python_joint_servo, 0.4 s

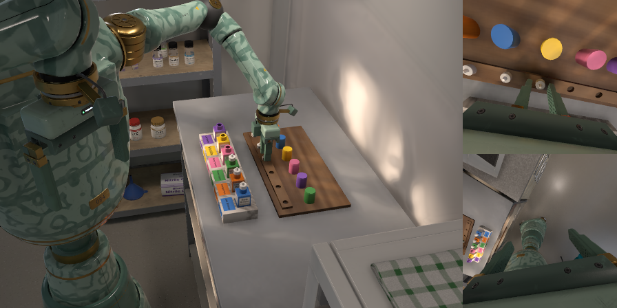R joints 137 39 -103 95 -101 128 -170, 408 -202 500, 0 0 -100, 0 -100 0, 110. L joints 78 89 -115 99 99 -59 73, 290 530 41, 0 -1 -100, 71 -71 1, 31. Torso joints 435. Base. Camera 822 -502 879, -44 68 -59, 84 54 0
right.servo_j([2.393, 0.688, -1.800, 1.662, -1.766, 2.241, -2.972])
right.gripper.move(0.110)
left.servo_j([1.363, 1.553, -2.003, 1.729, 1.721, -1.033, 1.280])
left.gripper.move(0.031)
torso.move(0.435)
base.move(0.000, 0.000, 0.000)

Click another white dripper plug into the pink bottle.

left.servo_j([1.345, 1.535, -2.012, 1.712, 1.710, -0.998, 1.276])
